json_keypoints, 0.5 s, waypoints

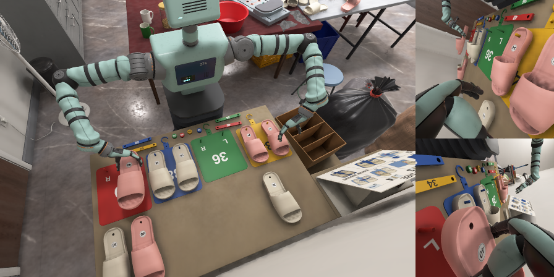R 380 -401 897, 47 -1 -88, 4 100 1, 81, tips 12 -12 103, 18 86 104, 4 87 105. L 478 343 927, 42 -1 -91, -1 100 -1, 81, tips 13 15 101, 18 -93 102, 4 -94 103. Base. Camera 804 -175 1715, -48 16 -86, 31 95 0
{"right": {"points": [323.8, -400.5, 1003.2, 377.9, -451.7, 896.6, 382.0, -351.2, 897.8], "thumb": [12.4, -11.9, 102.6], "index": [18.0, 85.9, 104.3], "middle": [4.1, 87.0, 105.5]}, "left": {"points": [427.7, 343.9, 1035.6, 477.1, 393.5, 925.9, 478.5, 293.0, 927.2], "thumb": [12.9, 14.6, 100.9], "index": [18.0, -93.2, 101.7], "middle": [3.9, -94.1, 102.7]}, "base": [0.0, 0.0, 0.000]}

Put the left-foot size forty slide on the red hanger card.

{"right": {"points": [317.9, -411.9, 967.8, 373.7, -456.3, 861.3, 373.4, -366.1, 861.7], "thumb": [12.4, 23.3, 105.7], "index": [17.2, 58.0, 106.2], "middle": [3.7, 73.5, 106.2]}, "left": {"points": [428.8, 344.4, 1035.4, 478.2, 394.0, 925.7, 479.6, 293.4, 926.9], "thumb": [13.1, 14.7, 100.9], "index": [18.0, -93.8, 102.1], "middle": [3.9, -94.9, 102.2]}, "base": [-0.1, 0.0, 0.000]}
